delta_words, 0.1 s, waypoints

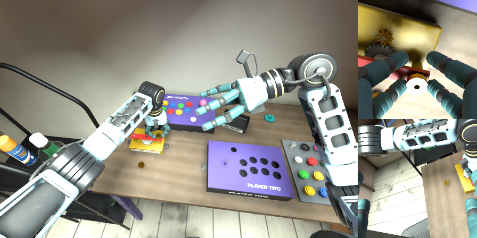R 66 301 283, -89 45 -4, 19 44 88, 112, tips 19 -66 131, 19 66 131, -19 66 131, -19 -66 131. L -89 597 419, 0 100 0, 99 0 13, 18, tips 19 17 131, 19 -17 131, -19 -19 132, -19 18 131. Base. Head -7 50. Camera 681, 0 77 64, 100 0 0

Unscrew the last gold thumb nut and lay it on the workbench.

R right 0 tipaway 0 L left 12 near 6 ccw 42 open 14t500507500i500493501m500500498r500500498 B499500500 E502500
